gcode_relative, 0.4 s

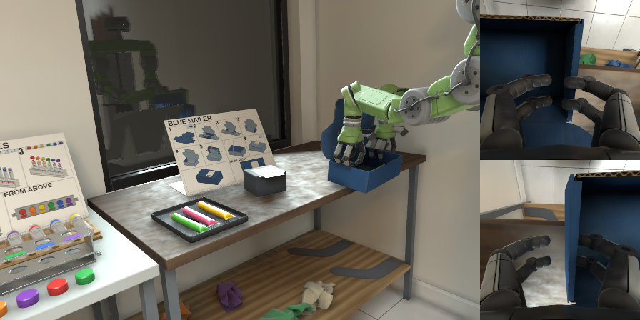R 557 -214 47, 7 -1 -100, -6 100 -2, 30, tips 18 -21 131, 18 25 132, -18 26 132, -18 -22 131. L 545 28 72, 8 0 -100, -6 100 0, 17, tips 18 14 125, 18 -20 130, -18 -20 130, -18 11 124. Base. Camera -194 1085 426, 77 -59 -24, -62 -78 -7

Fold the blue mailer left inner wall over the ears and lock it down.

T1 G91 G1 X0.2 Y0.8 Z0.0 A0.0 B0.0 C0.0 S24.8
T1 M100 (index) 0.0 -4.1 -1.1
T1 M100 (middle) 0.0 -4.3 -1.1
T2 G91 G1 X2.5 Y12.6 Z8.8 A0.0 B0.1 C0.0 S23.7
M100 (base) 0.1 0.1 0.1
